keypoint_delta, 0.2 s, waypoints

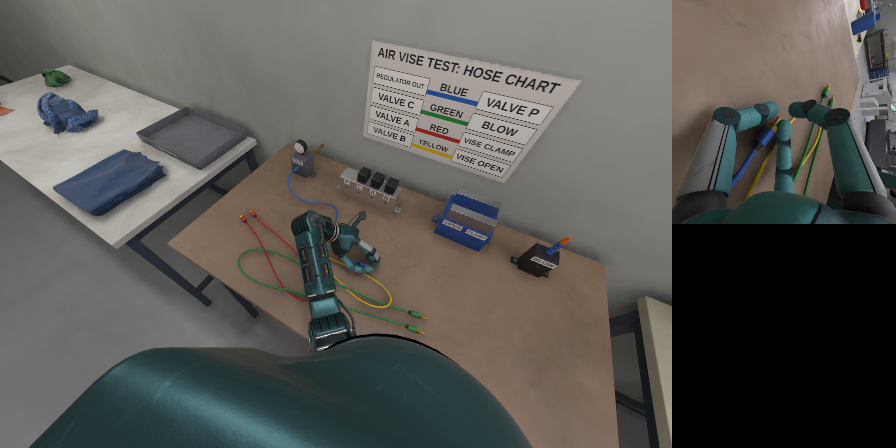R 109 651 342, 74 55 -38, -15 -41 -90, 16, tips 0 -17 152, 13 8 151, -14 8 151. Base. Camera 680, 0 80 60, 100 0 0

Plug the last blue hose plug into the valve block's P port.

R481500505500495494503500505t500502499i497499499m503498499 B500500500
